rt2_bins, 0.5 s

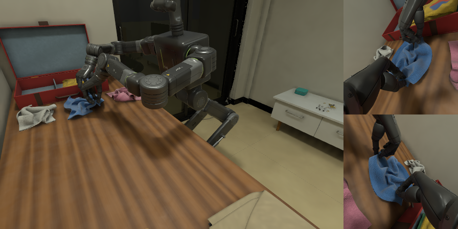R 509 -217 62, 4 3 -100, 82 57 6, 0, tips 11 48 123, 21 49 125, 4 65 124, -12 52 122, -28 55 110. L 513 -60 63, 2 -1 -100, -76 65 -2, 3, tips 15 -34 126, 21 -50 125, 4 -53 125, -12 -47 121, -27 -49 109. Base. Camera 652 851 471, -47 -72 -51, -84 54 0

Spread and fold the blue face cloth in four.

0 132 131 173 123 134 128 254 128 128 128 128 128 128 128 128 128 128 128 128 128 128 128 131 140 173 130 131 134 255 128 128 128 128 128 128 128 128 128 128 128 128 128 128 128 128 128 128
